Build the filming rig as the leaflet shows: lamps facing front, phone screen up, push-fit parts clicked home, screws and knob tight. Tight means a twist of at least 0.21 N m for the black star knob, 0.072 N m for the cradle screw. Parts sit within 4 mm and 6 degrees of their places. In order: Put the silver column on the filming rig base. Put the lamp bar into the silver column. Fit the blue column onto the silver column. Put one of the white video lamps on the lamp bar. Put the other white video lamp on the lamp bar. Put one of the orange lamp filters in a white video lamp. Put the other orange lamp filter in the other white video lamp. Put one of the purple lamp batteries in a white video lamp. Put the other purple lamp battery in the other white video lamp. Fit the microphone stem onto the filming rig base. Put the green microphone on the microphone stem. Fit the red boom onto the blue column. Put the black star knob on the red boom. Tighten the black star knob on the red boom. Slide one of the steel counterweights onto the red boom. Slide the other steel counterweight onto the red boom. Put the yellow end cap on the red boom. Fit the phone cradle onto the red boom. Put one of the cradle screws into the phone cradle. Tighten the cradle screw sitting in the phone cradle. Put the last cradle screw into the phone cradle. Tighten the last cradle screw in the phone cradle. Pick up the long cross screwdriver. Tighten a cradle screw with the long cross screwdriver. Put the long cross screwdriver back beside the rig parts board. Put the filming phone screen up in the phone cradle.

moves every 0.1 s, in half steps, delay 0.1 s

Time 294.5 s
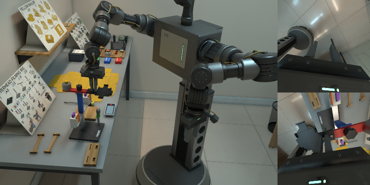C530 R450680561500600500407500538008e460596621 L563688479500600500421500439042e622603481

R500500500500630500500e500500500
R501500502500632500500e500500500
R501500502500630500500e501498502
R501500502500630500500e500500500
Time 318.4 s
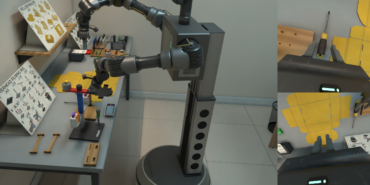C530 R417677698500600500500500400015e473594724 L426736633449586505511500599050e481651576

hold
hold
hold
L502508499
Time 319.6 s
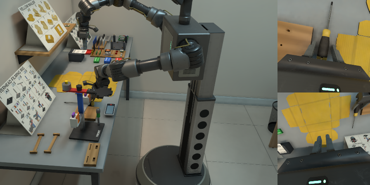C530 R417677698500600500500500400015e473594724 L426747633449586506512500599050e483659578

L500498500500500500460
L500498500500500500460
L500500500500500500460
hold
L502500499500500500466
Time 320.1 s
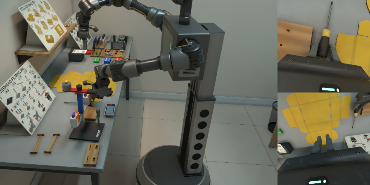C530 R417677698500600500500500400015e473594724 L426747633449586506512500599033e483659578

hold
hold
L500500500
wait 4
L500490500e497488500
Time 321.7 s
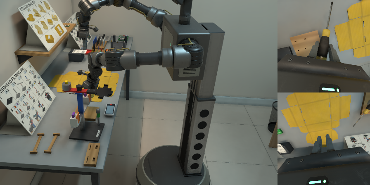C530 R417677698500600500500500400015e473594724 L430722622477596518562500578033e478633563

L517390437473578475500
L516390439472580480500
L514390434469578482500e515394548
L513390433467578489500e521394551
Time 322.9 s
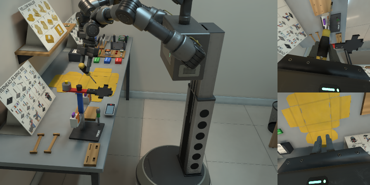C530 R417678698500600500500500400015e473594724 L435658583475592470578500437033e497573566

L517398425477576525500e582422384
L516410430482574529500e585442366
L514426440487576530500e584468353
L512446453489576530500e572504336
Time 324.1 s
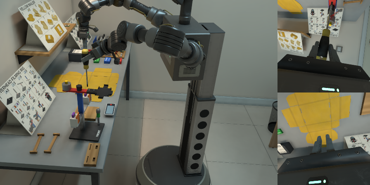C530 R417677698500600500500500400015e473594724 L441637562424556533460500408033e533587492

hold
L500500503
hold
hold
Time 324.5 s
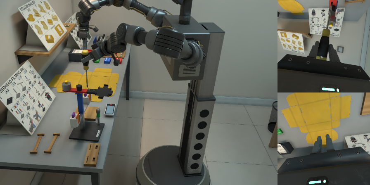C530 R417678698500600500500500400015e473594724 L441638563424556534460500408033e533588492

hold
hold
hold
hold
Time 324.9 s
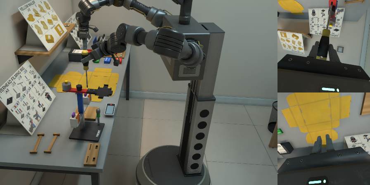C530 R417678698500600500500500400015e473594724 L441638563424556534460500408033e533588492

L507506502
L513512502497502500500
L511516504
L507516502e498500501
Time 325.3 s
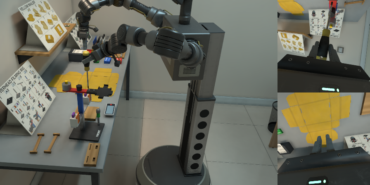C530 R417677698500600500500500400015e473594724 L442640563424556534459499409033e532588492

L501514502
L500508500
hold
L500504500
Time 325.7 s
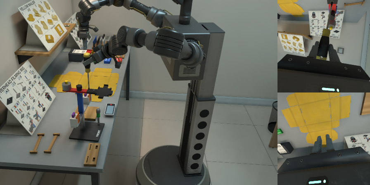C530 R418677698500600500500500400015e473594724 L443642563425557534459499409033e532588492

hold
hold
L498502501502514499500
L498502501502528499500
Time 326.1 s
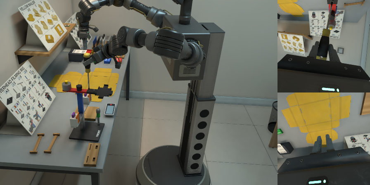C530 R418677698500600500500500400015e473594724 L443642563425557535457499410033e533589491

L500502500502536499500
L503502500501538502500
L501502502501538502500
L503502503498540501500
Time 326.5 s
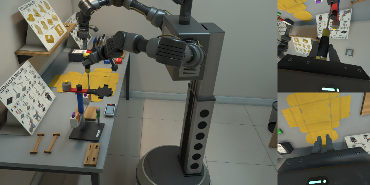C530 R418677698500600500500500400015e473594724 L443642563436556552437500423033e535595487

L501502504498540501500
L501502502500538500500
L501502502500526500500e493502504
hold
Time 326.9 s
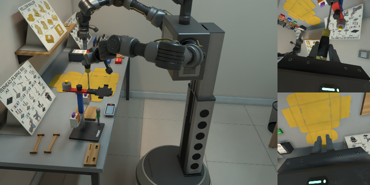C530 R417678698500600500500500400015e473594724 L443642564449557565421500439033e534598486

hold
hold
hold
L500500500500490500500
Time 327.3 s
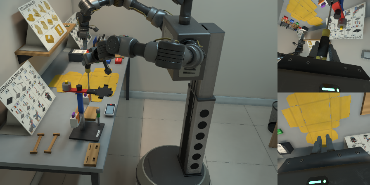C530 R418677698500600500500500400015e473594724 L443642564450557565421499439033e534597487

L499498498500480500500
L499492498500482500500
L500484500
L498478501
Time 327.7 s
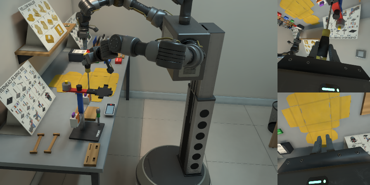C530 R418677698500600500500500400015e473594724 L443641564444557560427500432033e535596487

L500480500
L501486502
hold
hold
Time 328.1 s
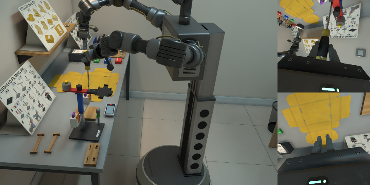C530 R417677698500600500500500400015e473594724 L443638564444557560427500432033e535595487

hold
L502492499500496500500
L504486499500490500500
L514480498500476500500
L523486496500462500500e523474502
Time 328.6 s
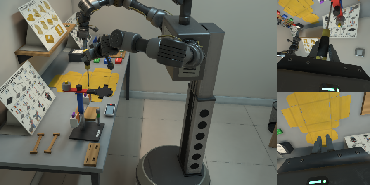C530 R417678698500600500500500400015e473594724 L443636564441557558430500429033e537593487

L524498495500458500500e517472507
L519512494500462500500
L509516498500476500500
L502516499
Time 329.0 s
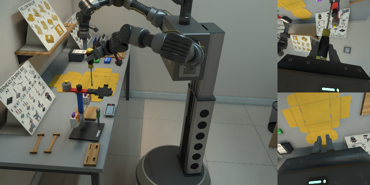C530 R418677698500600500500500400015e473594724 L447636563428556541450500413033e538589488

hold
hold
hold
hold
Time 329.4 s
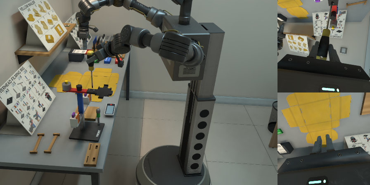C530 R417678698500600500500500400015e473594724 L447638562428557539452500412033e538590488

hold
hold
hold
L507506499500498500500
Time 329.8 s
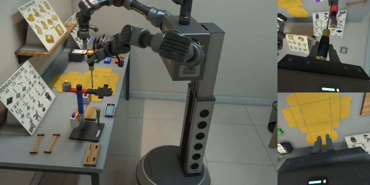C530 R417678698500600500500500400015e473594724 L447638563428557539452500412033e538590488

L513512499500494500500
L511516501
L506514500
L500512500
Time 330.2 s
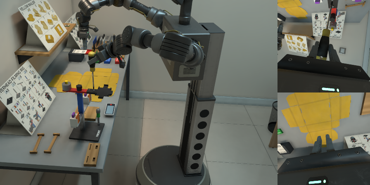C530 R418677698500600500500500400015e473594724 L449640562427557537454500411033e538590488

L500510500
L500506500
hold
hold
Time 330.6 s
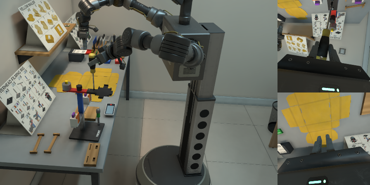C530 R418677698500600500500500400015e473594724 L449642562426556537454500411033e538591488

hold
L500502500500514500500
L500502500500528500500
L500502500500536500500
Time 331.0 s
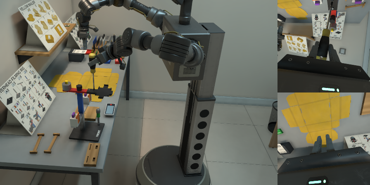C530 R418678698500600500500500400015e473594724 L449642563429557541450499413033e539594486

L500502500501538502500
L501502502501538502500e505518490
L501502502500540500500
L501502504498540501500
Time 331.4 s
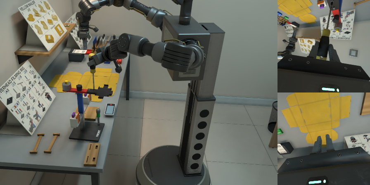C530 R418677698500600500500500400015e473594724 L449642563441556558431500428033e540598484

L501502504498538501500
L501502502498526501500
hold
hold
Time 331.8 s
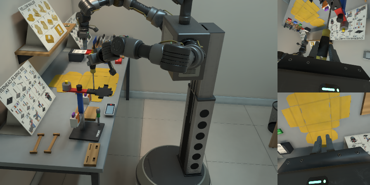C530 R417678698500600500500500400015e473594724 L449642563453556568418500443033e538599484

hold
L498500501500490500500
L498498501500480500500
L500492500500482500500
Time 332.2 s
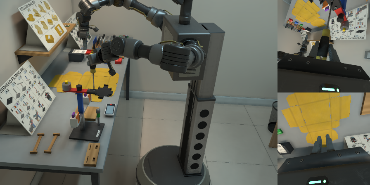C530 R418677698500600500500500400015e473594724 L449642563451556566420500440033e539598484

L500484500
L500478500
L498480501
L500486500
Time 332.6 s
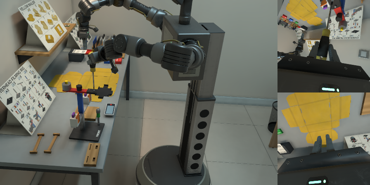C530 R417677698500600500500500400015e473594724 L449639563447556563423500436033e540597484

hold
hold
hold
L500490500
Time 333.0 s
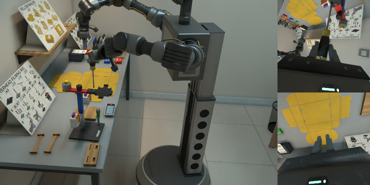C530 R417677698500600500500500400015e473594724 L449638563447556563423500436033e540597484

L500480503499496498500
L498470504493480495500
L497470508489462491500e494436532
L495480512486444483500e479410558
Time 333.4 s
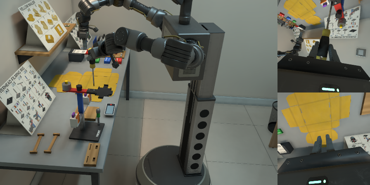C530 R417677698500600500500500400015e473594724 L449634563442560555431500427033e540591487

L495492515485430476500e463390585
L495504512485424473500e450386610
L495508512488422474500e443388629
L499514514491422471500e439404643
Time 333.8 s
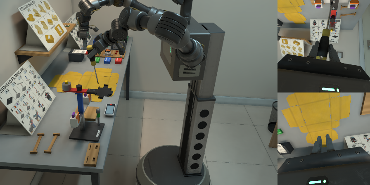C530 R417677698500600500500500400015e473594724 L448633566435574519472501404033e531570505

L501520520495420470500e436424649
L504530526501420467500e433450648
L502540533505422469500e431476637
L500552540509422471500
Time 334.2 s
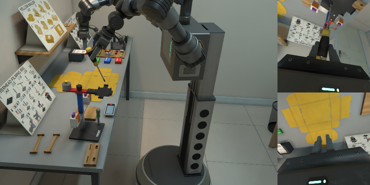C530 R418677698500600500500500400015e473594724 L448639570451586488524501403033e519560533

L499564548510422472500
L499580559515424474500
L495594568517424477500
L492602573523424480500
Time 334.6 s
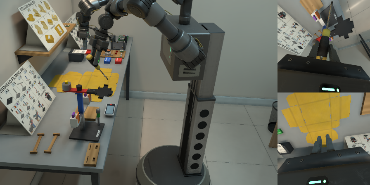C530 R417677698500600500500500400015e473594724 L448653581476594477570500428033e503568553

L488606574525424483500
L486608573528424486500e432594538
L485606568528426489500e442596524
L484606570529424494500e448600508
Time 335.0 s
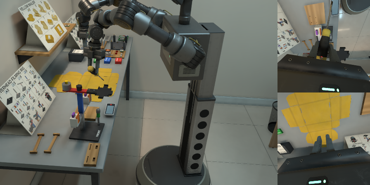C530 R417678698500600500500500400015e473594724 L445674596496599487596500472033e489586562

L481602567530424498500e455604491
L477602565531424502500e463604482
L474602565532424506500e471602475
L470600563530424511500
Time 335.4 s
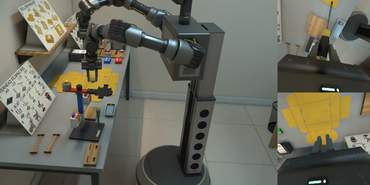C530 R417678698500600500500500400015e473594724 L441695609498600506597500523033e481606560

L469598562530424513500
L467598560529424518500
L468598557526422520500
L466598556521422524500
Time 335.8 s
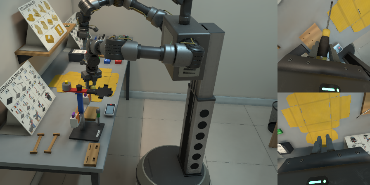C530 R417678698500600500500500400015e473594724 L435714620482597519573500568033e478626559

L465596554518424527500e500596537
L464594553515424529500e506596556
L467590547512428529500e512594572
L475580535508444525500e515580572
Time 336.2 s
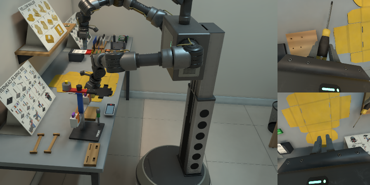C530 R417677698500600500500500400015e473594724 L428733630458590513530500595033e479645569

L481566524504462520500
L488546511502478511500
L495530504
L497520500500498503500
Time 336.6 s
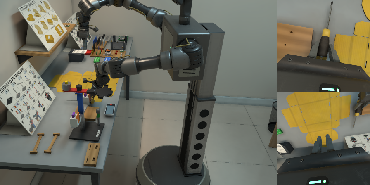C530 R417678698500600500500500400015e473594724 L426744633449586506512500599033e482655577

L500516500
L499512498
L499508498
hold
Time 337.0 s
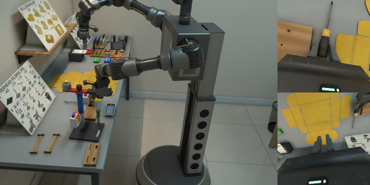C530 R417678698500600500500500400015e473594724 L426747633449586506512500599033e482657578

hold
hold
L500500500500500500514
hold
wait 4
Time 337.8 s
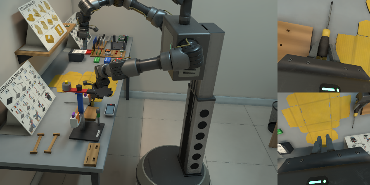C530 R417678698500600500500500400015e473594724 L426747633449586506512500599033e483657578

hold
hold
hold
hold
